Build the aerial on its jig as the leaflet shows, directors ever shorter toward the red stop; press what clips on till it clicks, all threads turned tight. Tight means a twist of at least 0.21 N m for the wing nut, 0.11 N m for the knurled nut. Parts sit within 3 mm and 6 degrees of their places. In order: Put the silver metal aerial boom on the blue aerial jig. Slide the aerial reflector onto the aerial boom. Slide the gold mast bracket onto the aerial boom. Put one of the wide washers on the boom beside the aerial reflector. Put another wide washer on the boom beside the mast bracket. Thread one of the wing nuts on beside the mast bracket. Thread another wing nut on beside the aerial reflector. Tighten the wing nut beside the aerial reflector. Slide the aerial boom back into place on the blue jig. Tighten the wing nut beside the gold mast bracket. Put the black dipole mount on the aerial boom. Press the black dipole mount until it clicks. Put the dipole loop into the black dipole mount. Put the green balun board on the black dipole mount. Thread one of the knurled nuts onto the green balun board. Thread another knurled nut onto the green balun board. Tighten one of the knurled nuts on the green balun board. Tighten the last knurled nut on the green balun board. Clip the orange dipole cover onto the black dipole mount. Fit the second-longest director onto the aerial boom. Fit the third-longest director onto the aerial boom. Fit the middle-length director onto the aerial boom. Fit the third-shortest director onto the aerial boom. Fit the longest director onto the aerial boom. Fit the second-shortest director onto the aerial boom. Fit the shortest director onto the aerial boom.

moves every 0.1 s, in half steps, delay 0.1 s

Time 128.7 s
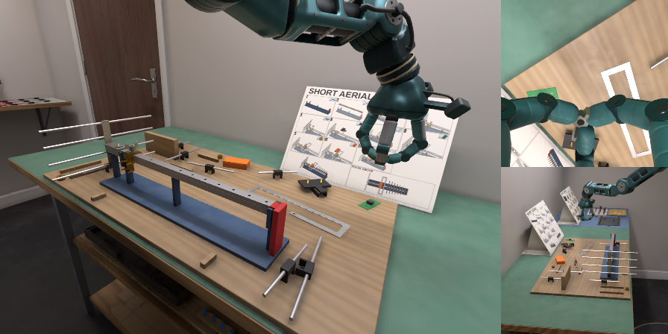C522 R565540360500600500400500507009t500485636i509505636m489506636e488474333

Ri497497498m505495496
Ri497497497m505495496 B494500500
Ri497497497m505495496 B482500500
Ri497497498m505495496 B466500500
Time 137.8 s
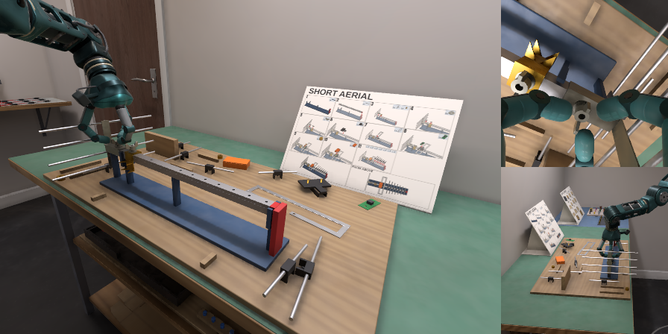C522 R418548397501600502416499554027t500479636i519511636m481511637e405474341

R499470498
Rt500500501
R500500500500500500500
hold
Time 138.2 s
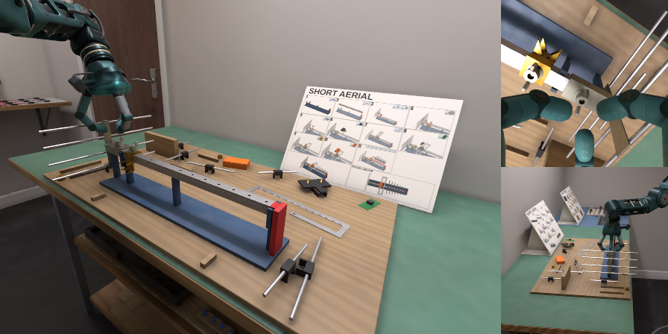C522 R418542396500600502416499554027t500478636i519511636m481511637e405476339

hold
R500480500
R500462500
R501464502
R501482502
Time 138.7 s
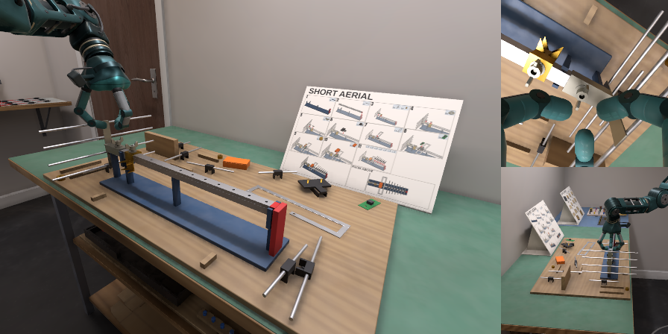C522 R418537397501600503416499554027t500478637i519511636m481511637e405477339

hold
hold
hold
Rt500498502i502501502m498501502
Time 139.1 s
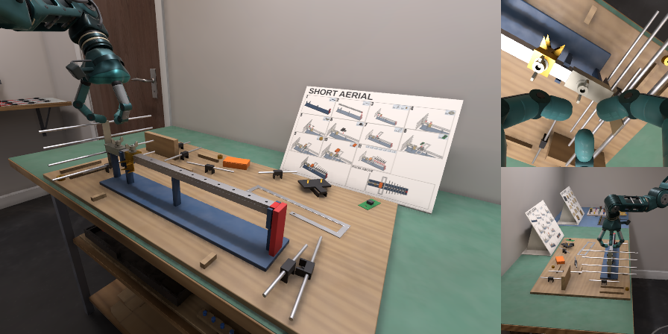C522 R418536397500600502416499554027t500478637i519511636m481511637e405476339

Rt500485511i513508511m487507511
Rt500463517i533519518m467519517
Rt500448513i546527513m454526513
Rt500459504i540523504m460523504
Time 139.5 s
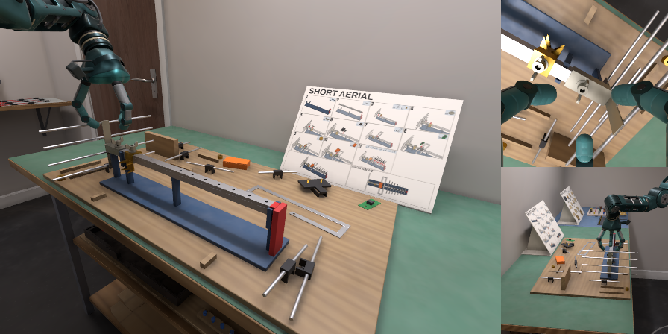C522 R418536397500600502416499554099t500442655i550529655m450529655e405476339

Rt500474498
hold
Ri504502498m496502498
Ri504502498m496502498
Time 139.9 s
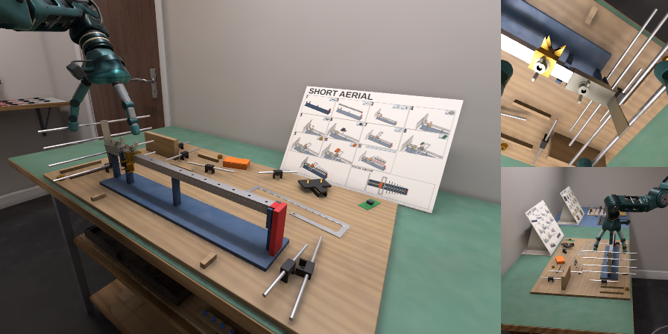C522 R418536397501600502416499554148t500416653i571541654m429541654e405476339

R498498504502498499500
R499496510504496500500
R500494514506494501500t500507500i496498500m503498500
R500488514506494501500t500512500i490494500m508495499
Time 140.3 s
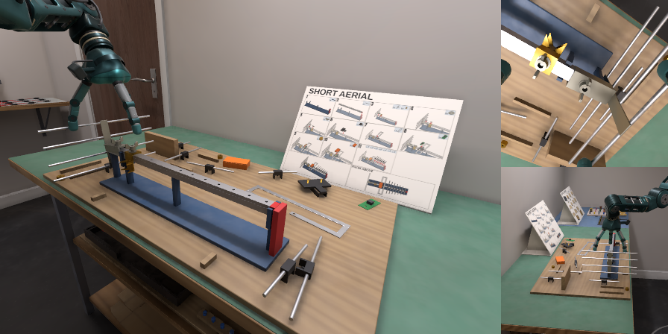C522 R419535398501600504415498553148t500416653i573542652m428542653e405477339

R501488509504496500500t500511500i489494500m510494500
R501486506503496498500t500508499i491495499m509495499
R503486505502496499500t500506500i490495500m510495500
R503486505503494501500t500505500i490494500m510494500
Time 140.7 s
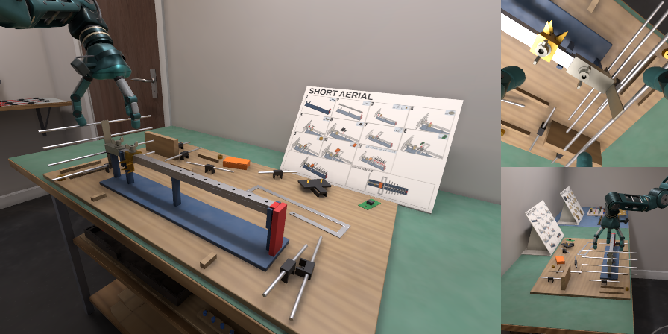C522 R419533400501600507413498549122t500430653i559534652m440535653e405477339

R502486503503492501500t500506500i489494500m510494500
R500490500500492500500t500507500i490494500m510494500
R500492496498490501500t500508500i490494500m510494500
R499496491497488502500t500508500i490494500m510494500
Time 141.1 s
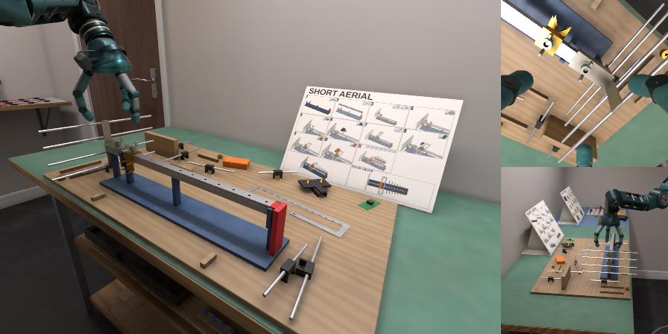C522 R419530400500600507410497544094t500439653i545526652m454526653e405478338

R501500487497488502500t500508500i490494500m510494500
R501502487497488502500t500509500i490494500m510494500
R501504490497486502500t500509500i490494500m510494500
R499506491498484501500t500511500i489494500m511494500
